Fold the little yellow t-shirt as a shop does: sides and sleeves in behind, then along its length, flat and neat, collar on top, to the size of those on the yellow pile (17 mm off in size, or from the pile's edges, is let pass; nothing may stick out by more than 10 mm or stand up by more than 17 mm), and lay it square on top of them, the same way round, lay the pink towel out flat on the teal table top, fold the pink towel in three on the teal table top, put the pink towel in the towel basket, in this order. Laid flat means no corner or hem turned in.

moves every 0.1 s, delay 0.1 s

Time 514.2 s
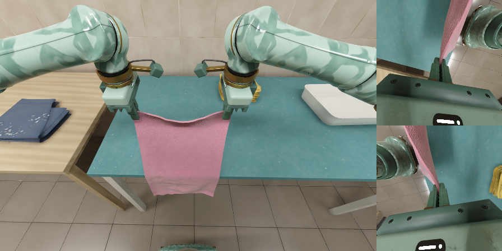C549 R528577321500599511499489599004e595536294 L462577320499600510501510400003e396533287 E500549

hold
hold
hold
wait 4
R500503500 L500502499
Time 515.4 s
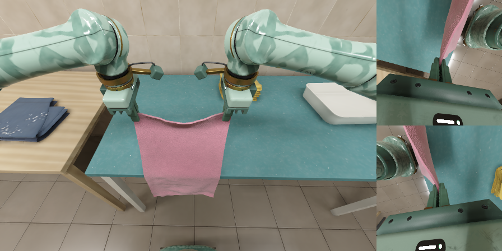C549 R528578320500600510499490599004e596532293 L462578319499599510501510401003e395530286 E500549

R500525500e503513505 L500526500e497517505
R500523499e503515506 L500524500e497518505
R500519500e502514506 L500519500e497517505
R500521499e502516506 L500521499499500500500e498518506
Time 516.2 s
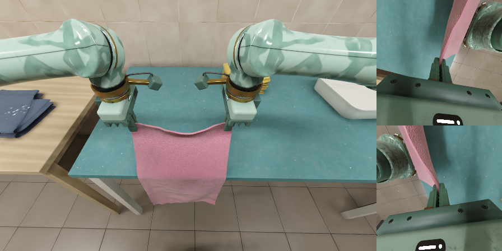C549 R528579311500600510499490600004e598526289 L462579311499600509501510400003e393526282 E500549

R500517499e501514506 L500517499e498515506
R500517499e501513506 L500517499e498515506
R500519499e501514507 L500519499e498516506
R500519499e501514507 L500519499e498516506
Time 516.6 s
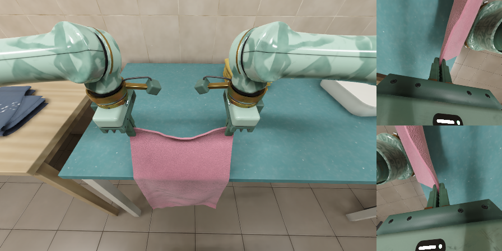C549 R528579307500600510499490600004e599523287 L462579306499600510501510400003e392524280 E500549

R500517499e501511506 L500517499e498514506
R500513499e501509506 L500513498501500500500e498511505
R500507499e501504504 L500507498e498506503
R500501498e501498501 L500501499e500501501
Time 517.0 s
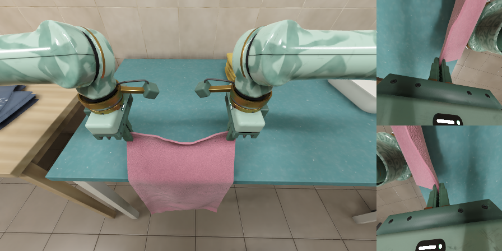C549 R528576302500600510499490600004e599519285 L462576301499599511501511401003e392521278 E500549

R500498498501500500500 Le500499500
hold
hold
hold
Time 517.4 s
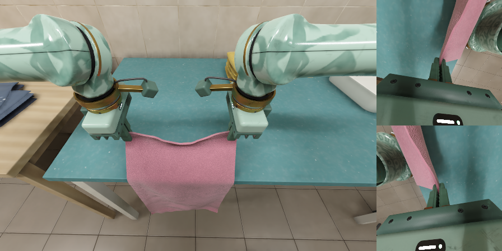C549 R528575301500599511499489599004e599518285 L462575300500599511501511401003e391521278 E500549

hold
B501501500
B504501500
B506501500
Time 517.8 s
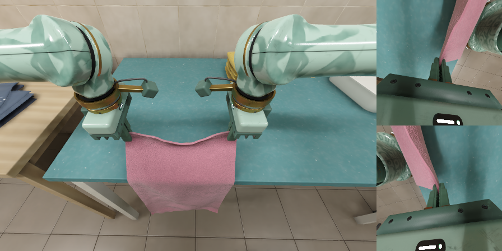C549 R528575301500599511499489599004e599518285 L462575300499599511501511401003e391521278 E500549

B508502500
B511502500
B513502501
B514503501
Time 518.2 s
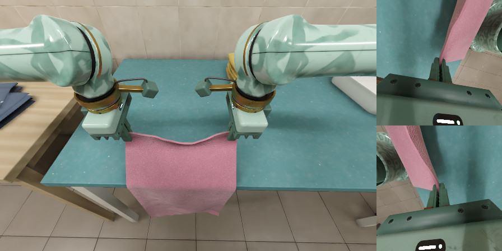C549 R528575301500599511499489599004e600518284 L462575300500599511501511401003e392521277 E500549

B516503500
B518504500
B519504501
B520504501
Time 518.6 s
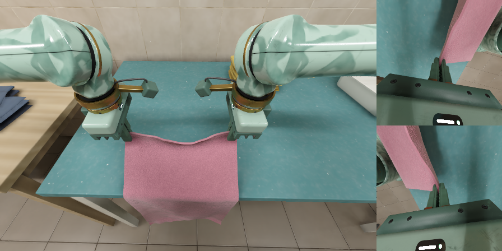C549 R528575301500599511499489599004e600518284 L462575300499599511501511401003e392521277 E500549

B521504501
B522504500
R500500500 B522504500
B522505501
